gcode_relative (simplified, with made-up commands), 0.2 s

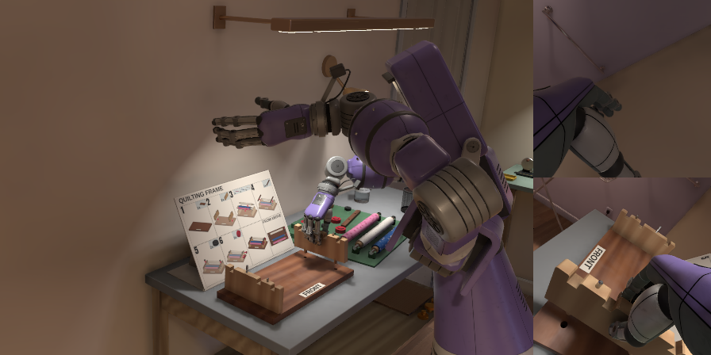R 423 -283 105, -7 -1 -100, 26 96 -3, 12, tips 15 33 124, 21 60 126, 5 60 126, -13 59 122. L 407 301 589, 96 -27 -1, -26 -93 28, 96, tips 15 12 123, 21 -106 124, 4 -106 125, -13 -107 122. Base. Camera -84 1256 805, 39 -87 -30, -90 -42 4

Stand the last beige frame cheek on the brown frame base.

T1 G91 G1 X-0.9 Y0.9 Z-6.7 A1.0 B-2.1 C3.3 S0.0
